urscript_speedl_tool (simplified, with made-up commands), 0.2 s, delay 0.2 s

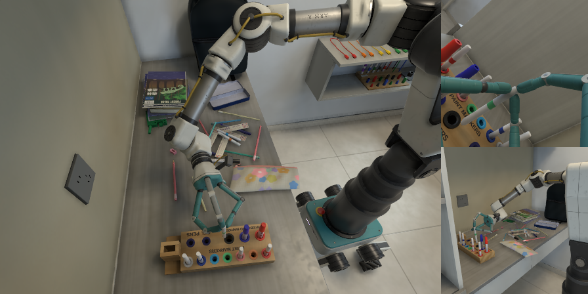R -2 543 156, 31 2 -95, -86 -42 -29, 10, tips 0 -12 167, 9 5 167, -9 6 167. Base. Camera 697, -2 79 61, 100 3 0

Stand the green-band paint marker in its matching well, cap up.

speedl(in_tool([-0.007, -0.002, 0.039, 0.00, 0.00, 0.00]), a=5)
rq_move(255)
set_thumb([0.000, 0.000, 0.000])
set_index([0.000, 0.000, 0.000])
set_middle([0.000, 0.000, 0.000])
set_base([0.000, 0.000, 0.00])
